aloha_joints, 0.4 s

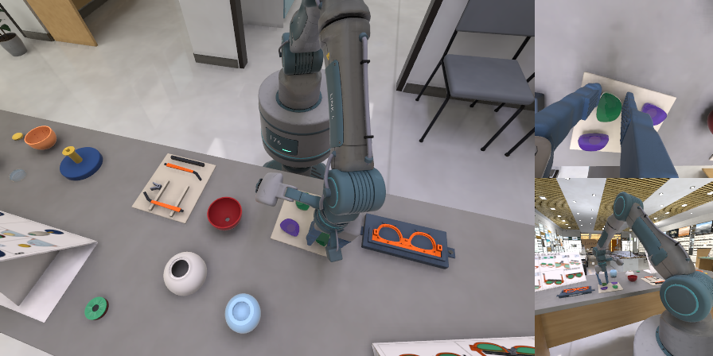R joints -36 35 92 -10 57 -153, 519 310 26, 4 -15 -99, 25 -96 16, 36. Torso joints 107. Base. Camera 761 366 644, -45 -33 -83, -54 84 -5
[-0.628, 0.607, 1.601, -0.177, 0.997, -2.668, 0.40, 0.107, 0.000, 0.000, 0.000]

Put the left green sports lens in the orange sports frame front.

[-0.628, 0.604, 1.598, -0.176, 1.003, -2.669, 0.29, 0.107, 0.000, 0.000, 0.000]
